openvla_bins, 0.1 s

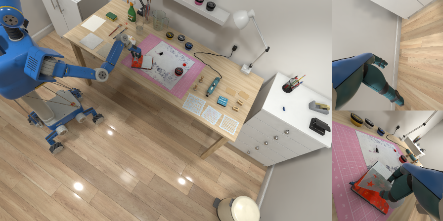R -248 -448 1651, -13 45 88, 99 11 9, 9, tips 15 29 124, 15 64 126, 6 43 73. L -1265 -507 1727, -52 63 57, 49 77 -41, 96, tips 15 12 123, 21 -106 124, 4 -106 125. Base. Camera 2114, 13 -45 -88

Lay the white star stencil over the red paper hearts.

128 128 128 128 128 128 19 128 128 128 128 128 128 128 128 128 128 128 128 128 128 128 255 128 128 128 128 128 128 128 128 128 128 128 128
